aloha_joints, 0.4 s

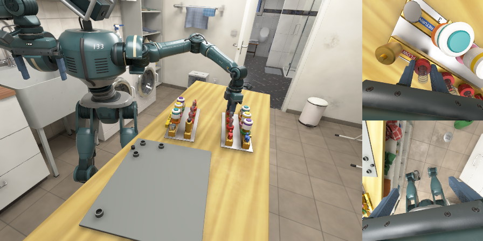R joints 122 28 -88 108 -58 97 -97, 347 -63 1152, 0 0 -100, 0 -100 0, 110. L joints 63 115 -84 83 -77 73 61, 184 692 924, 0 0 -100, 100 5 0, 33. Torso joints 388. Base. Camera 1007 332 1383, -84 11 -52, 9 99 6
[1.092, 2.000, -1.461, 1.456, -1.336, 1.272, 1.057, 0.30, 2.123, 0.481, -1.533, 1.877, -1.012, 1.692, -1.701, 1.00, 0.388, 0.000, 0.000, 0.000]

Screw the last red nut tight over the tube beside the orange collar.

[1.147, 1.995, -1.484, 1.452, -1.360, 1.292, 0.177, 0.01, 2.123, 0.480, -1.534, 1.876, -1.013, 1.692, -1.701, 1.00, 0.388, 0.000, 0.000, 0.000]
